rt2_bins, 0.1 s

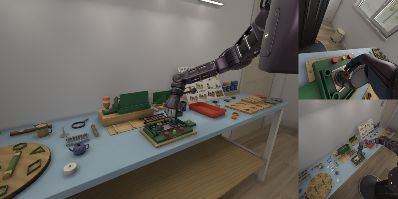R 396 -288 58, 0 0 -100, -5 100 0, 23, tips 13 23 105, 20 58 105, 6 58 105, -8 34 55, -18 33 50. Base. Camera 144 316 355, 52 -80 -29, -84 -55 -1

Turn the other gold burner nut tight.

0 128 128 128 129 128 127 232 129 136 126 128 124 126 127 125 126 128 128 126 128 128 127 128 128 128
